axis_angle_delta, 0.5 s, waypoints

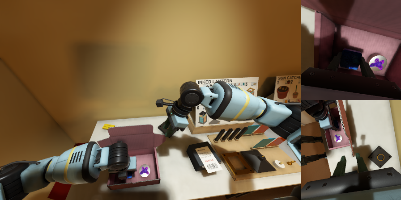R 440 -118 988, 0 30 -95, 100 -1 0, 31. L 364 85 791, 7 0 -100, -2 -100 0, 53. Base. Camera 172 -10 1380, 79 -9 -61, -12 -99 0

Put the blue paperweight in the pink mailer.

right position: 0.0 0.0 0.0; rotation: -0.45 -0.15 -0.88 0.1
left position: -0.1 0.0 -1.6; rotation: -0.82 -0.52 -0.23 0.2; gripper: 6.7
base: 0.0 0.0 0.0
